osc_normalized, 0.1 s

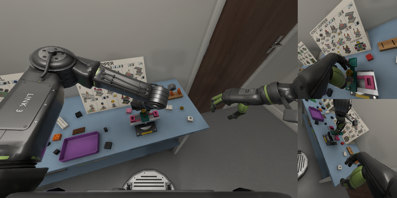R 343 -302 1042, 1 0 -100, 64 77 0, 48, tips 15 16 124, 24 78 125, 7 78 126, -10 40 66, -21 39 59. L 421 27 951, 0 1 -100, -75 -66 -1, 28, tips 16 -25 124, 24 -69 126, 6 -68 125, -10 -41 65, -21 -39 59. Base. Head 0 49. Camera 100 -3 1405, 66 0 -75, 0 -100 0

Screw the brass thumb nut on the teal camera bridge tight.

[0.000, 0.000, 0.000, 0.000, 0.000, 0.000, 0.01, 0.000, 0.000, 0.000, 0.000, 0.000, 0.000, 0.000, 0.000, 0.000, 0.000, 0.000, 0.000, 0.000, 0.000, 0.000, 0.000, 0.002, -0.001, 0.005, -0.003, 0.016, 0.42, 0.000, 0.000, 0.000, 0.000, 0.000, 0.000, 0.000, 0.000, 0.000, 0.000, 0.000, 0.000, 0.000, 0.000, 0.000, 0.000, 0.000, 0.000, 0.000, 0.000]
